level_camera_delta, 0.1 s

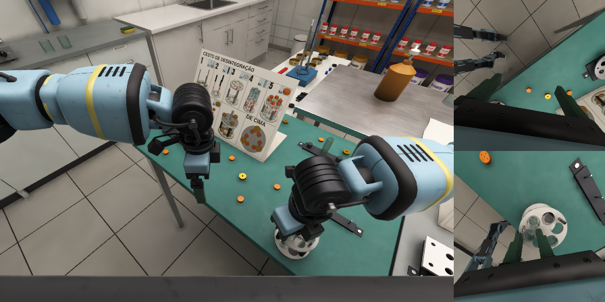R 152 476 176, 1 100 0, 94 -1 35, 29. L -59 410 289, 1 100 0, 1 0 100, 110. Base. Head 0 47. Camera 560, 0 73 68, 100 0 0

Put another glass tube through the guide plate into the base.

R500500500500500500507 L500500500 B500500500
